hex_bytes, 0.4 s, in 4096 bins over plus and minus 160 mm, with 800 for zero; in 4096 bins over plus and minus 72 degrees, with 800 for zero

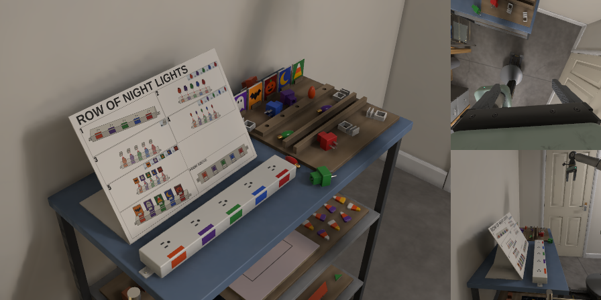R 675 314 1119, 0 100 0, 40 0 92, 110. Base. Camera 1703, 0 61 80, 100 0 0

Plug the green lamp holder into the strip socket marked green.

800800800800800800000C7C65784D
